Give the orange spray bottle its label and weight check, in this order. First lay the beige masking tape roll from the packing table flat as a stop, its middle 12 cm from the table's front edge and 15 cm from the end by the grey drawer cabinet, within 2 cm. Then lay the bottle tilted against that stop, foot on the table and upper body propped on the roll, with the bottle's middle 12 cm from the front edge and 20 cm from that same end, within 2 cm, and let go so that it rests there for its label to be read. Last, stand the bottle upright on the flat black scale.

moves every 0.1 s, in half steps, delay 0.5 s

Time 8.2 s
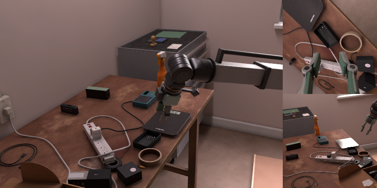C524 R512628481474587541532548418040e551584465

R503552490564416458500
R503550490562422459500
R503544490559428459500
R504540492554436462500
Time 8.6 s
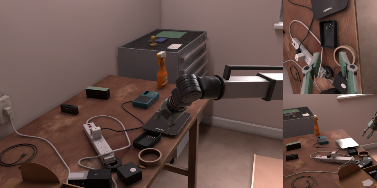C524 R513637479464578551575557466040e557597458

R502534493549446466500
R502532493543454471500
R501526494537462475500
R502522496529470479500
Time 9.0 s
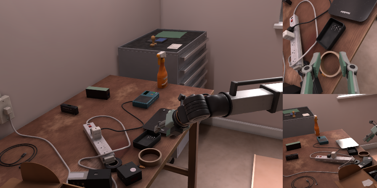C524 R513646478456568559589539522040e562609453

R500516497521478485500
R502510499514484489500
R500506500
R500502500505496496500
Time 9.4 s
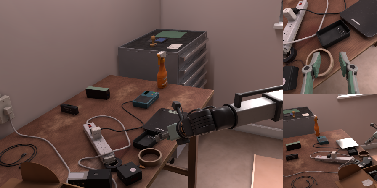C524 R514651477450560562583513554040e565617451

hold
hold
hold
R495510504
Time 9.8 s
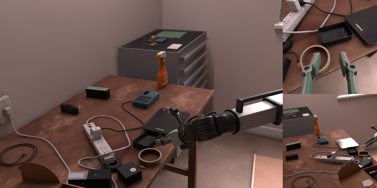C524 R514653477448557563577501564040e567621450

R489522508
R478538514
R471552519
R473558520
R477556519
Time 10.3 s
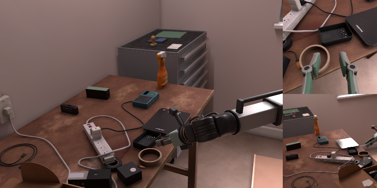C524 R514653476448557563577500564040e566621450

R483548517
R488538514
R492524509
hold
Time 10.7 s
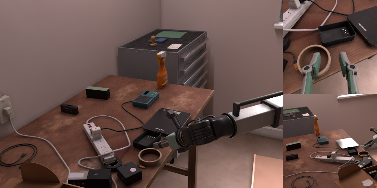C524 R510659479448557563577500564040e563627452

hold
hold
hold
R501500502500500500468
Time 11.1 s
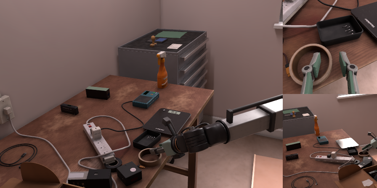C524 R507667482448557563577500564040e560633454

hold
hold
R500500500
hold
R500500500500500500497
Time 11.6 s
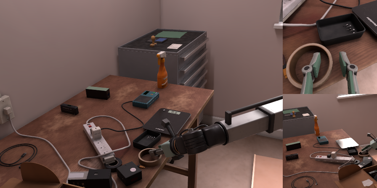C524 R507668482448557563577500564040e560634454

R500500500500500500497
hold
hold
R500484497
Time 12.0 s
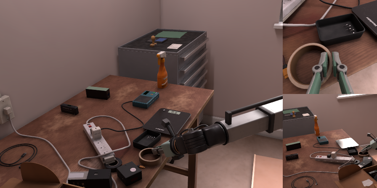C524 R507668482448557563577500564010e560634454

R503466498
R508440501
R518424514
R530432547500498500500
R542456584
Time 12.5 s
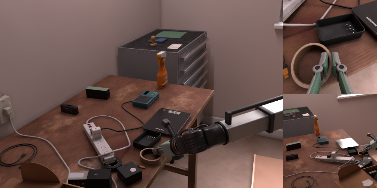C524 R507668482448557563577500564008e560634454

R549480610500496500500
R553494622
R553502625
R552504628501498502500
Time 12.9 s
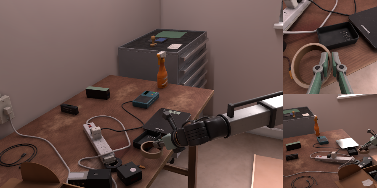C524 R509657484448557563577500564008e563624456

R552504628500496500500
R552504628
R554502627500496500500
R553504625
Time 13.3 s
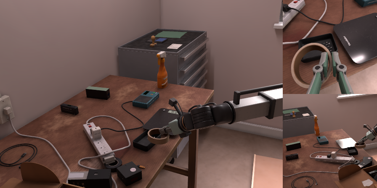C524 R518655503447558562576500565008e572622474

R554504627
R554504627500498500500
R552504628500496500500
R554502627
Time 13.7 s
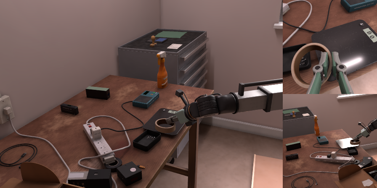C524 R526656524445558561574500567008e582623493

R554502627501496502500
R554502627
R554504627500498500500
R552504628500498500500
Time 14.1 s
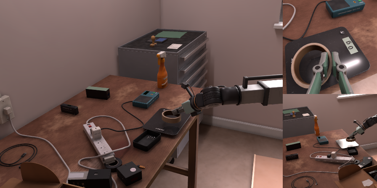C524 R535656545444558560573500568008e592623511

R551504626500496500500
R551502626
R554502627
R554502627500498500500
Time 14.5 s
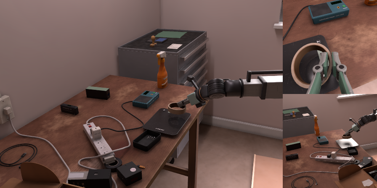C524 R544657566443557559572500570008e601624529

R554504627500496500500
R554504627
R553504625
R549508620500498500500
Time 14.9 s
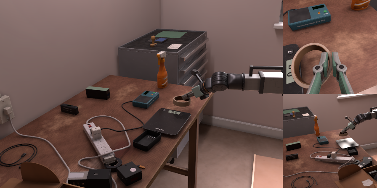C524 R552657587442557558571500571008e609624547

R533526602
R517544577
R504554546
R498548524
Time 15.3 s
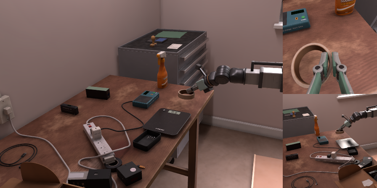C524 R561658607441558556569501572008e617625565

R499534508
hold
hold
hold
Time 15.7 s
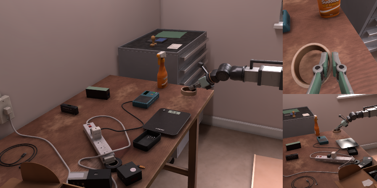C524 R565664622440557556568501573008e620630577

R500500500
hold
R500500500500498500531
hold
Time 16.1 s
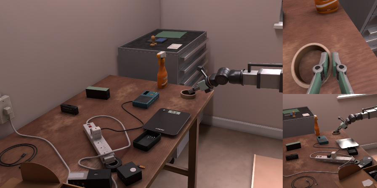C524 R565668623440557556569501573008e620633578

hold
hold
hold
hold
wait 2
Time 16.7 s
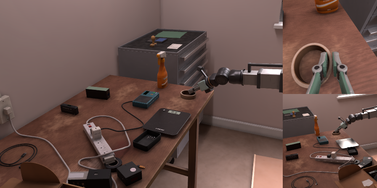C524 R565668623440557555568501573029e620633578

R506486495500500500540
R508468491500500500540
R505442494503500500540
R489426506505500504540
R458432534508498507540
R426446562508496511520
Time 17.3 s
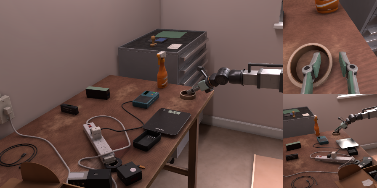C524 R565668623440557555568501573040e620633578

R405460583509496513500
R395466590511494512500
R398468588511496512500
R406472582511496512500
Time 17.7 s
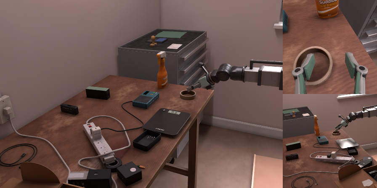C524 R565659623439556556568500573080e620625578

R424478566508496511500
R444484549
R469490528504498505500
R485494513
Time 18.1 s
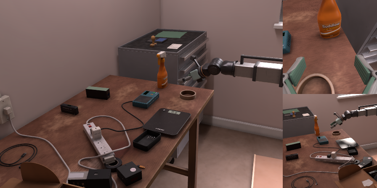C524 R550652635434549557566500575096e606624591

hold
hold
hold
R492506509
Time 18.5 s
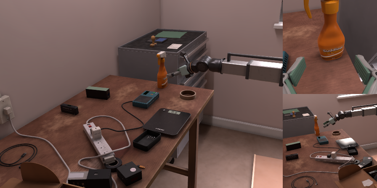C524 R537648646431543558564501576096e597624599

R481512521500502500500
R466520538500504500500
R454526549
R448530551500504500500
R448532548
